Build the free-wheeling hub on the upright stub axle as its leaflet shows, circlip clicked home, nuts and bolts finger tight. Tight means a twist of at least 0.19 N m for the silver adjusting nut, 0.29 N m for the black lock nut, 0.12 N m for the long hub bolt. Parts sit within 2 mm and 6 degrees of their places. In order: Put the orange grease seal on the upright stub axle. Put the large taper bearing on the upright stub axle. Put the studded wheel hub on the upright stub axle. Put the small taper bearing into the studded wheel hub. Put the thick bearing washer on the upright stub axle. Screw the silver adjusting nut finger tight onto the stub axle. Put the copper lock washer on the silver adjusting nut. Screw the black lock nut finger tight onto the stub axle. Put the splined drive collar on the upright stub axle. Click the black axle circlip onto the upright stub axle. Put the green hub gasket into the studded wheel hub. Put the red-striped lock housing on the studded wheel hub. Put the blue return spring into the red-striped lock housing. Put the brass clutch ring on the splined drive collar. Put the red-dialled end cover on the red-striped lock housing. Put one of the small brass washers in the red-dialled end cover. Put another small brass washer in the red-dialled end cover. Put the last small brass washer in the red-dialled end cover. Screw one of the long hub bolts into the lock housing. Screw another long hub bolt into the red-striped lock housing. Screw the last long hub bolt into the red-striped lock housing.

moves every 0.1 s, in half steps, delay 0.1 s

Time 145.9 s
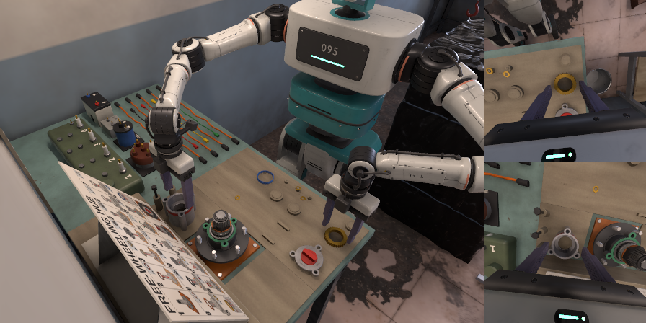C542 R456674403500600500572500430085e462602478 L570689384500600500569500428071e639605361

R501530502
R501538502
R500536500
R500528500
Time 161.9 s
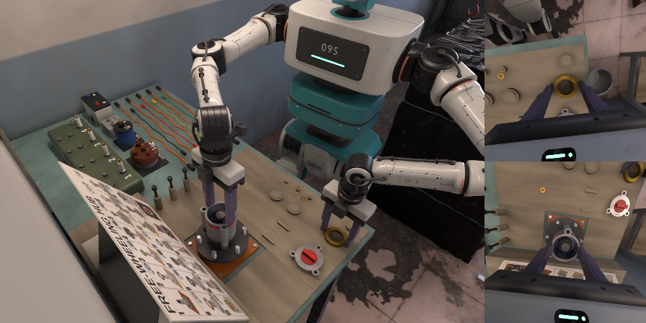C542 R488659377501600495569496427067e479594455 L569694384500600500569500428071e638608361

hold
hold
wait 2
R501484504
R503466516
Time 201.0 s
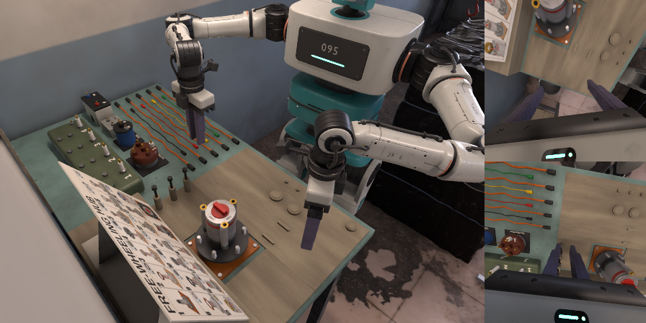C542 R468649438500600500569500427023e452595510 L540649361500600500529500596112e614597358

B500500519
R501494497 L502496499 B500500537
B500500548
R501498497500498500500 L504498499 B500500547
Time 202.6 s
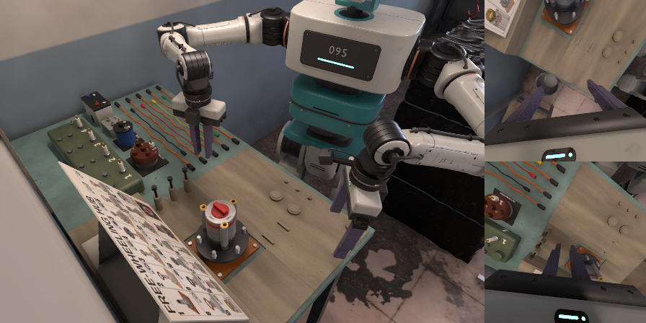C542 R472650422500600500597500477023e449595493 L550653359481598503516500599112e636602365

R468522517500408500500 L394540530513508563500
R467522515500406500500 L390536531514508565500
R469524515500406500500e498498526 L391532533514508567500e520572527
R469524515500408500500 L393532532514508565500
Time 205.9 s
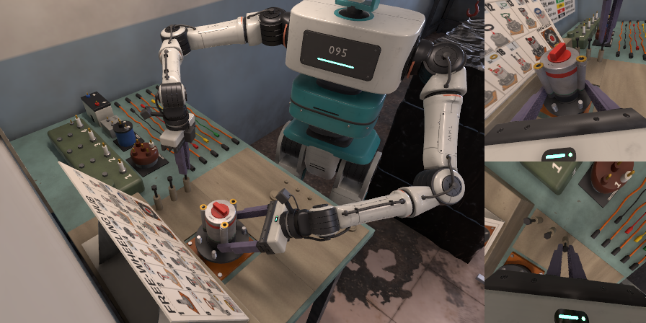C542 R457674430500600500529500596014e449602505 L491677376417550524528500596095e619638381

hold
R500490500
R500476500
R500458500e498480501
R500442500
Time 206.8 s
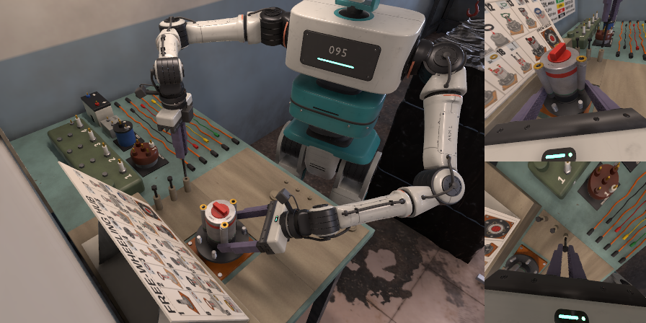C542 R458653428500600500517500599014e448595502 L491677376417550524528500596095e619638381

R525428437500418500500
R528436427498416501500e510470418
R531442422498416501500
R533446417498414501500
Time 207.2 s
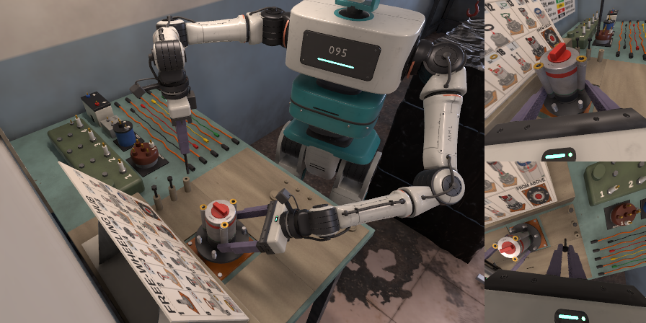C542 R464638413501600500456500590014e451589485 L491677376417550524528500596095e619638381

R534450414498414501500e532454413
R534454414499416503500e537450418
R534458414498418501500e545464421
R532466415498424501500
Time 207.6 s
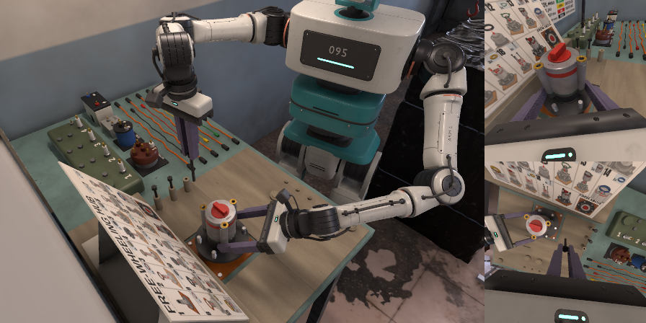C542 R472628395501600501411500545014e459581466 L491677376417550524528500596095e619638381

R527474425498452501500
R524484439498482501500
R517498456498496501500
R510508473
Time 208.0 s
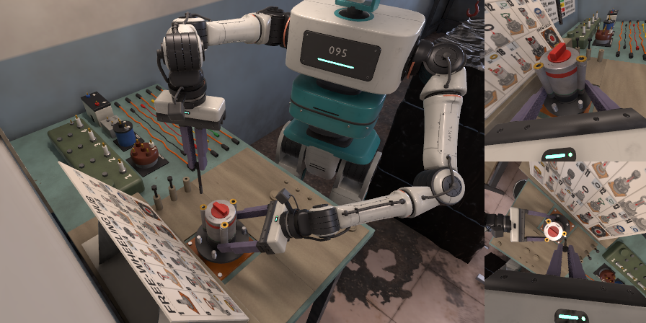C542 R477624381501600501403500525014e470577453 L491677376417550524528500596095e619638381

R502510489
hold
hold
hold
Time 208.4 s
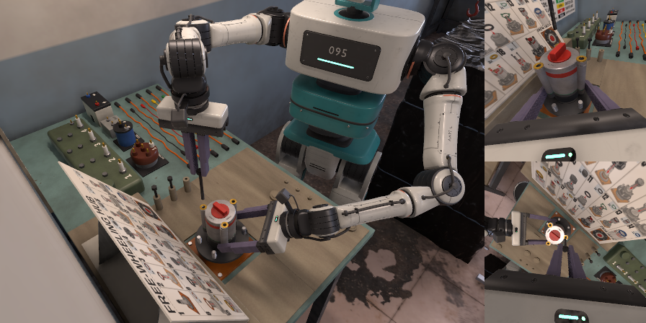C542 R477625380500600500403500525014e470578452 L491677376417550524528500596095e619638381

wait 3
R500518500
R499536503
R499538503
R500530500
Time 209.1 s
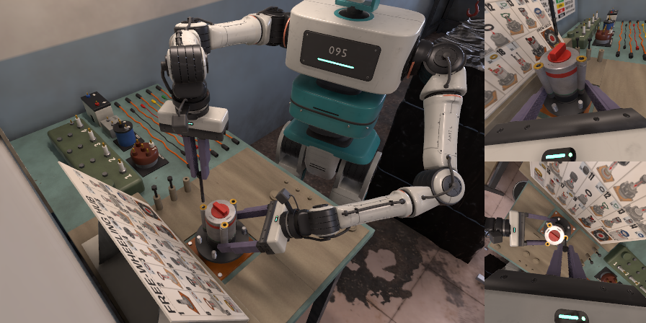C542 R477630380500600500403500525014e469581453 L491677376417550524528500596095e619638381

R500522500
R500518500
hold
hold
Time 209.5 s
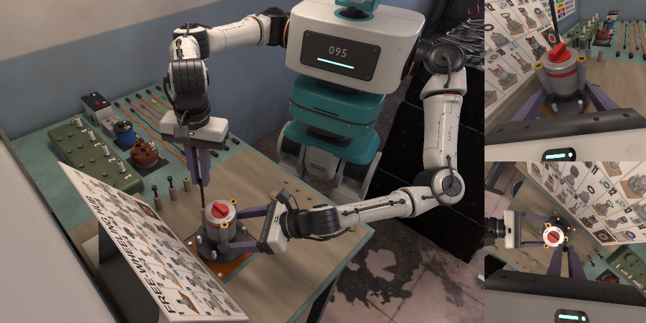C542 R477635380500600500403500525014e468583453 L491677376417550524528500596095e619638381

hold
hold
R500524500
R500550500e493518504
R500566500
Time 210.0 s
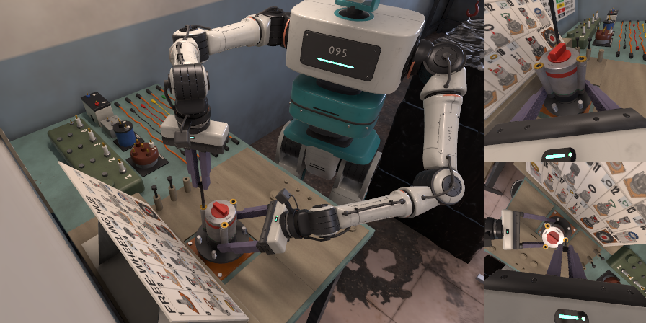C542 R477640380500600500403500525014e468585454 L491677376417550524528500596095e619638381

R502566499
R502556499
R499542498
R500528500
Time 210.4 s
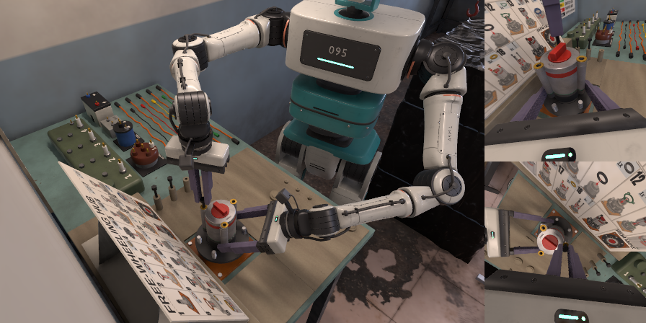C542 R477652380500600500403500525014e467591454 L491677376417550524528500596095e619638381

R500518500
R500510500
hold
hold
R502502499500544500500
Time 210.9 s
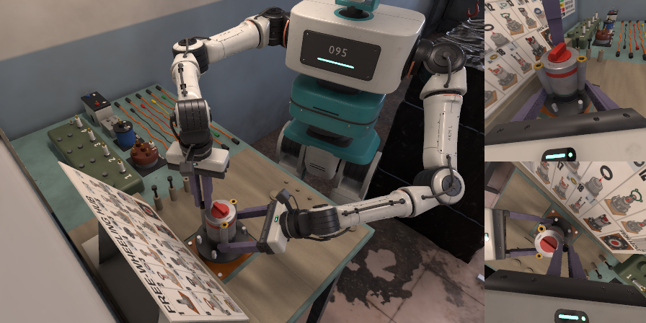C542 R477655380500600500403500525014e467593454 L491677376417550524528500596095e619638381

R502502499500588500500
R502502499500604500500e499498503
R502502499500604500500
R500502500500604500500
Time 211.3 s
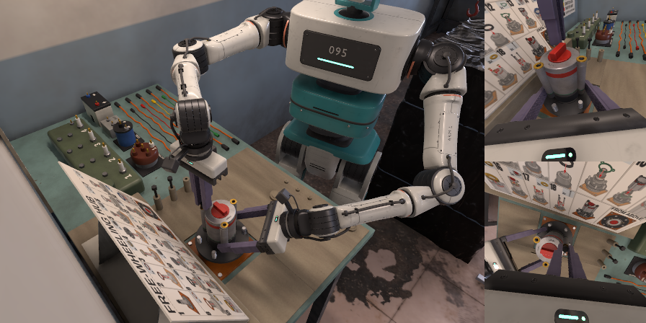C542 R477655380500600500435500576014e467593455 L491677376417550524528500596095e619638381

R500502500500604500500
R500502500500606500500
R500502500500606500500e502500499
R500502500500604500500
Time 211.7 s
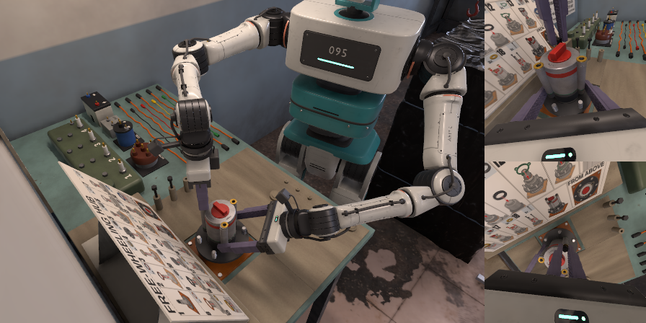C542 R477655380500600500509500600014e467594454 L491677376417550524528500596095e619638381

R500502500500604500500
R500502500500604500500
R500502500500606500500e502500499
R500502500500606500500
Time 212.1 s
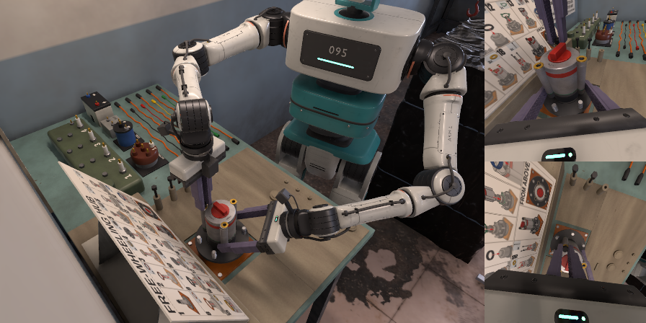C542 R477655380500600500577501564014e467594454 L491677376417550524528500596095e619638381

R500502500500604500500
R501502502502604499500
R501502502501604497500e500500500
R501502502500604500500
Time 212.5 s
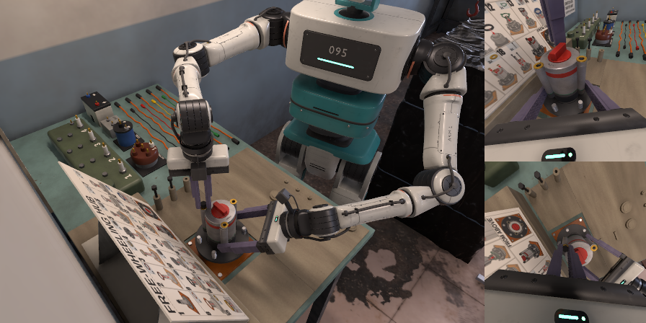C542 R477655380500600500600500491014e467595454 L491677376417550524528500596095e619638381

R503502501500604500500
R503502501500606500500
R503502501501606497500
R503502501501604497500e501502497
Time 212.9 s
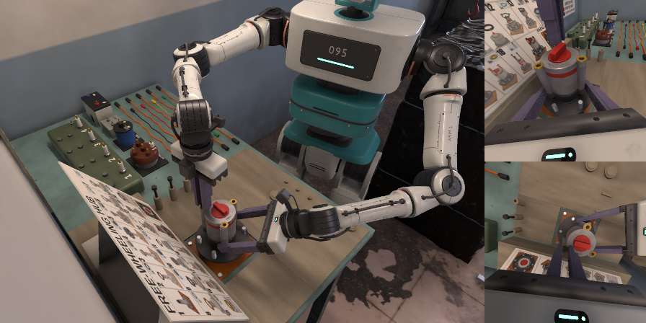C542 R477655380499600500563500422014e467596454 L491677376417550524528500596095e619638381

R503502501500604500500 Le502494495
R503502501500604500500
R502502499499604498500
R502502499499604498500
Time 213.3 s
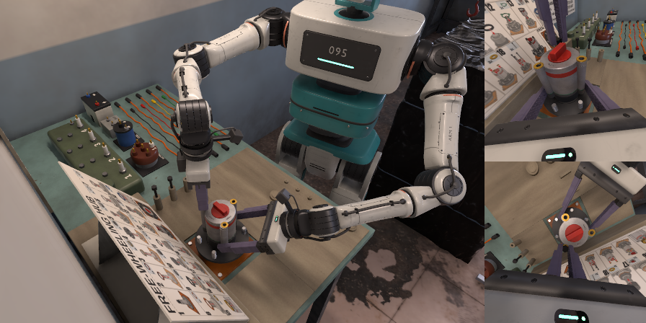C542 R477655380500600500490500401014e467597454 L491677376417550524528500596095e619637380

R502502499499598498515
R502502499500560500506e500500500
R502502499500522500500
hold
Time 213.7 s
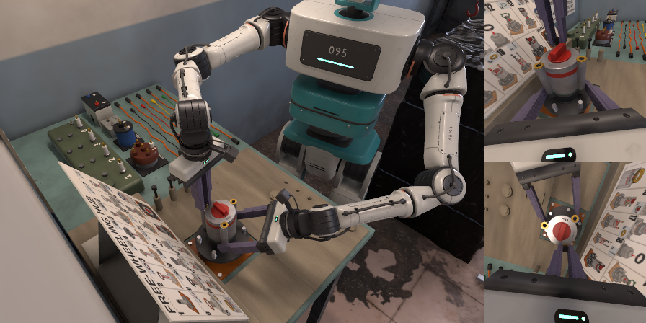C542 R477655380500600500438500422015e468597454 L491677376417550524528500596095e619637380

hold
R500488500
R500478500500490500500
R500482500500452500500
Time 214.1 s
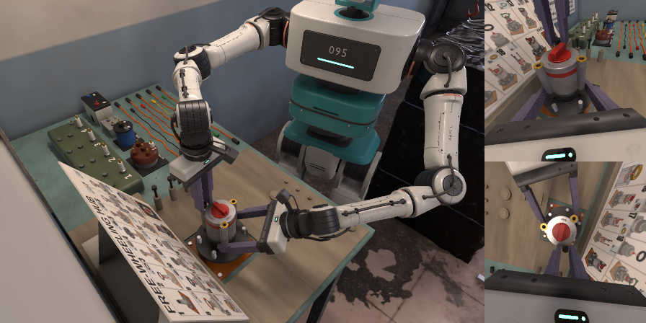C542 R477654380500600500438500421020e468596454 L491677376417550524528500596095e619637380

R500494500500412500500
R500500500500394500500
R499500498500390500500e500490500
R499500498500390500500
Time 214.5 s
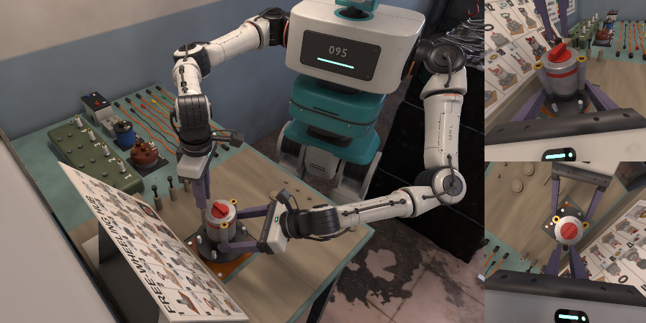C542 R477652380500600500488500401020e467596454 L491677376417550524528500596095e619637380

R500500500500390500500
R500500500500390500500
R500498500500390500500
R500498500500390500500e500490500
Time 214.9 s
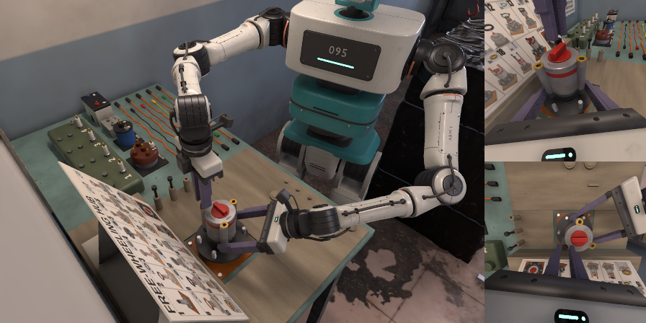C542 R477652380500600500573500431020e467595454 L491677376417550524528500596095e619637380

R500500500501388502500
R498500501501388502500
R500500500500390500500
R500500500500390500500e498490501
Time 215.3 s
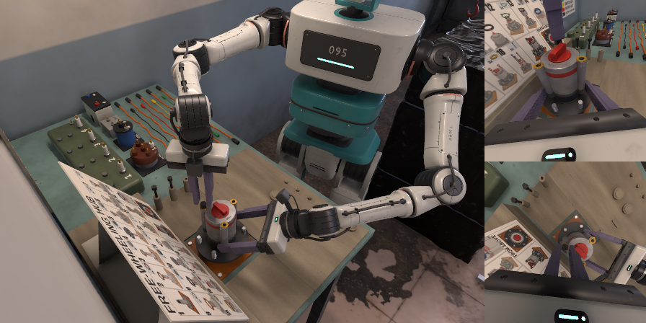C542 R477652380500600500600500508020e467594454 L491677376417550524528500596095e619637380

R500500500500390500500
R500498500500390500500
R500500500500390500500
R500500500500390500500
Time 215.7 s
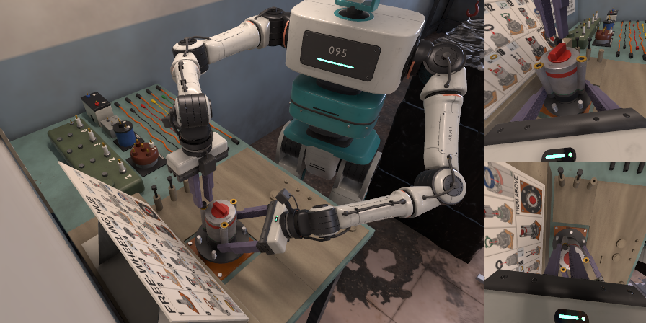C542 R477652380500600500561500579020e467593454 L491677376417550524528500596095e619638380

R500500500500390500500
R500500500500388500500e499492503
R499500498498388501500
R499498498498390501500
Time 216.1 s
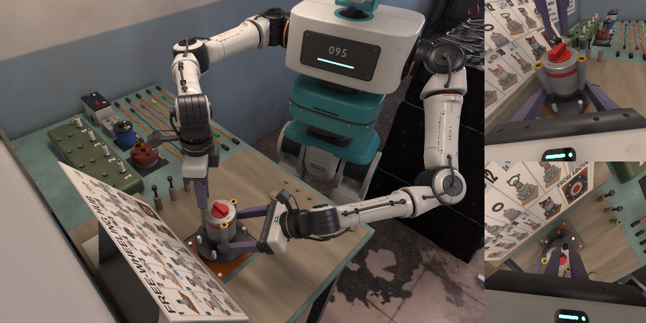C542 R477652380500600500482500598020e467592454 L491677376417550524528500596095e619637380

R500500500500390500500
R500500500500390500500
R500500500500394500500e499494503
R500500500500410500500
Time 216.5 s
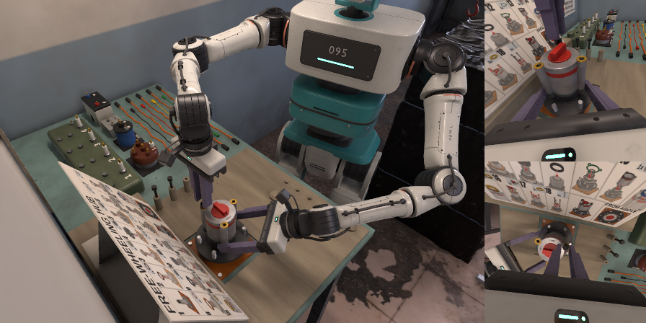C542 R477652380500600500415500553020e467591454 L491677376417550524528500596095e619637380

R500502500500432500500
R500512500500464500500
R500520500500488500500
R500516500
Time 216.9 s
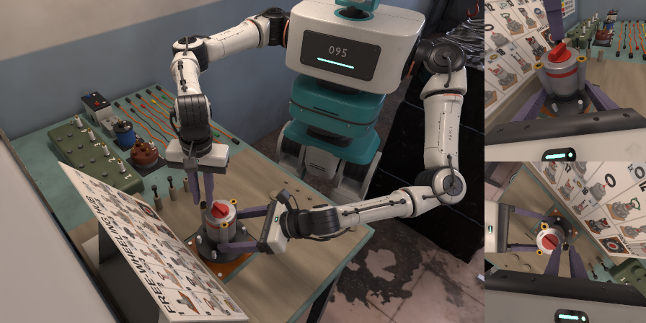C542 R477653380500600500401500515020e467592454 L491677376417550524528500596095e619637380

hold
hold
R500500500500500500487
hold
hold
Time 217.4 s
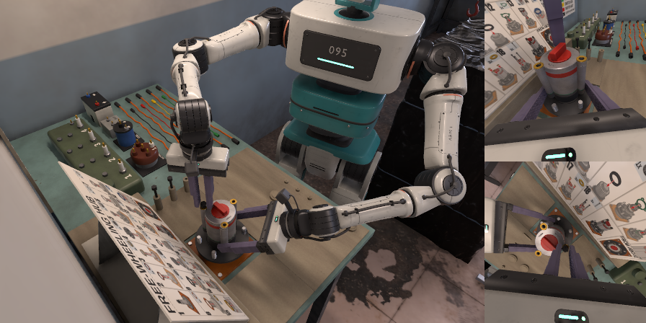C542 R477655380500600500401500514019e467593454 L491677376417550524528500596095e619637380

hold
hold
hold
R502500499500546500500
R502500499500590500500e500498500
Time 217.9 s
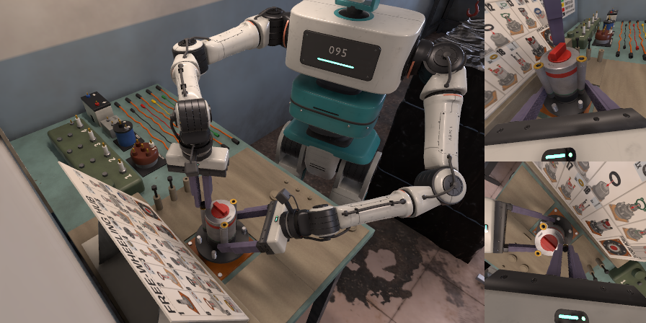C542 R477655380500600500404500528014e467593454 L491677376417550524528500596095e619637380

R502500499500606500500
R502500499500606500500
R500500500500606500500
R500500500500606500500e500498500
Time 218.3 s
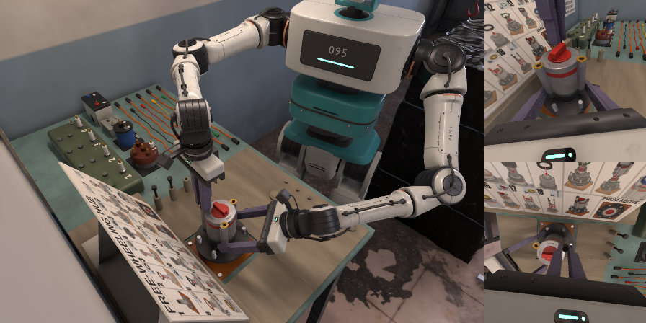C542 R477655380500600500453500588014e467594454 L491677376417550524528500596095e619637380

R500500500500606500500
R500500500500606500500
R500500500500608500500
R500500500500608500500
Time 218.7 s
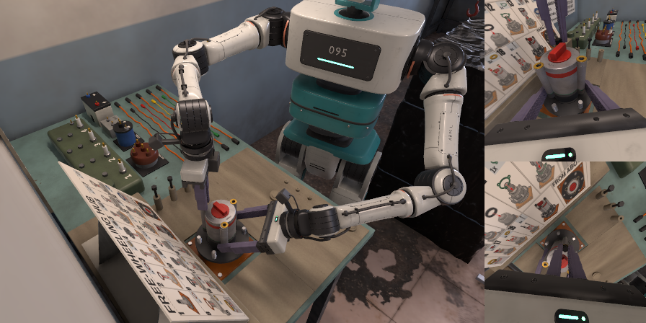C542 R477655380500600500531500595014e467594454 L491677376417550524528500596095e619637380

R500500500500606500500e500498500
R500500500500606500500
R500500500500608500500
R500500500500608500500
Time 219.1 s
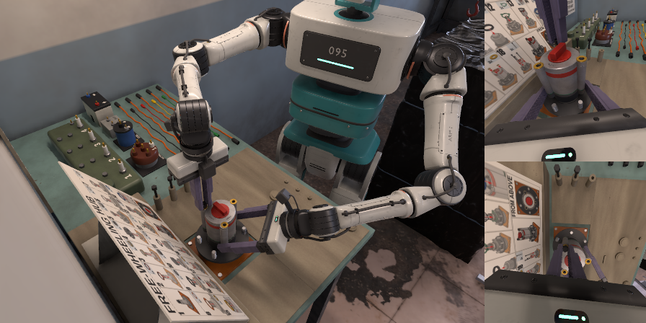C542 R477655380500600500590500544014e467595454 L491677376417550524528500596095e619638380

R500500500500606500500e502500499
R500500500500606500500
R501500502500606500500
R503500501500606500500
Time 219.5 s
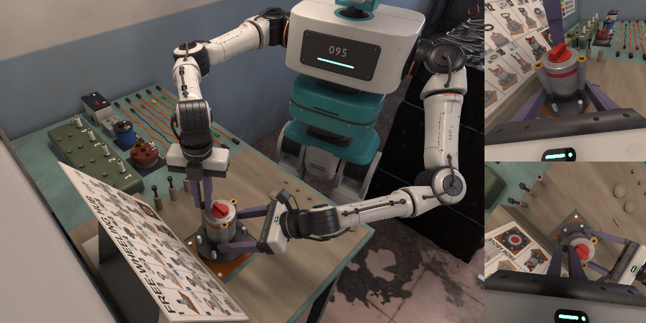C542 R477655380500600500594500466014e467595454 L491677376417550524528500596095e619637380

R503500501500606500500e500502500
R502500499499608498500
R502500499499608498500
R502500499500606500500
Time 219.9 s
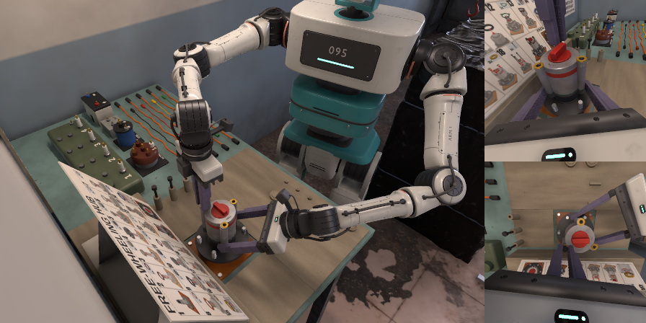C542 R477655380500600500549500413014e467596454 L491677376417550524528500596095e619638380

R502500499500606500500e502502499
R502500499499606498500
R502500499499606498500 L500500500
R502500499500600500515
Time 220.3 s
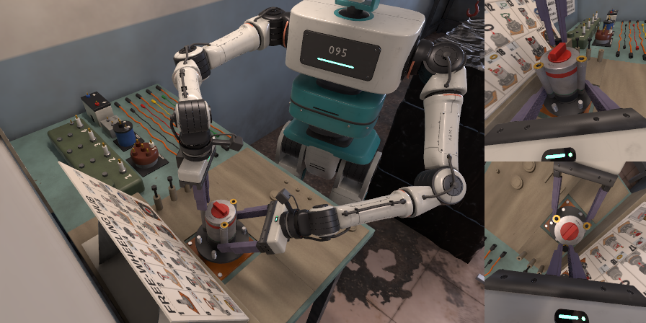C542 R477655380500600500462500408014e468598454 L491677376417550524528500596095e619637380

R502500499500562500506e500500500
R502500499499522498500
hold
hold
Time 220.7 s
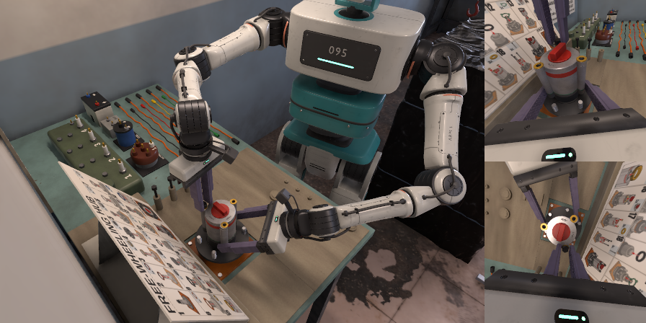C542 R478655380501600500438501422020e468598454 L491677376417550524528500596095e619637380

hold
R498498501
R500488500
R500478500500492500500
R500482500500454500500
R500492500500412500500
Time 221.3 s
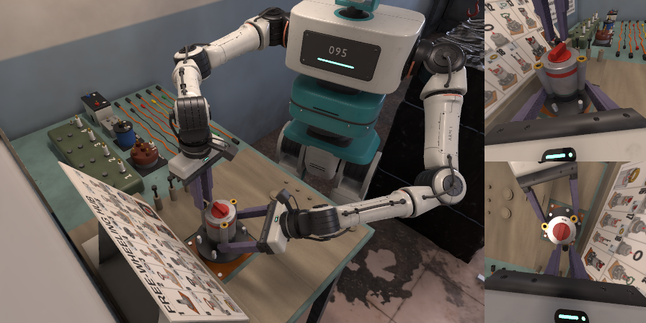C542 R477652380501600500443500418020e468596454 L491677376417550524528500596095e619637380

R500500500500392500500
R500500500500390500500e500490500
R500500500500390500500
R498500501498390501500
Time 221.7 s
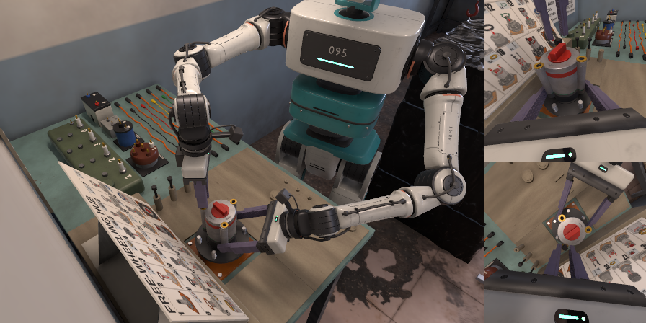C542 R477651380501600501519500402020e468595453 L491677376417550524528500596095e619637380

R500500500498390501500
R500500500500390500500e499494503
R500500500501388502500
R500500500501390502500
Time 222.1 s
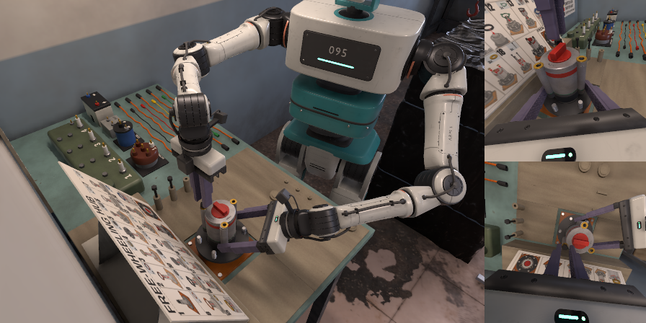C542 R477652380500600500585500448020e467594454 L491677376417550524528500596095e619638380

R500500500500390500500e500492500
R500500500500390500500
R500500500500390500500
R500500500500390500500
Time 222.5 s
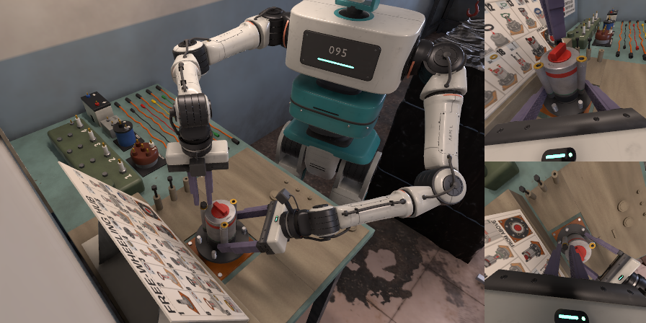C542 R477652380500600500596500528020e467593454 L491677376417550524528500596095e619637380

R500500500500388500500
R500500500500388500500e499492503
R500500500500390500500
R500498500498390501500
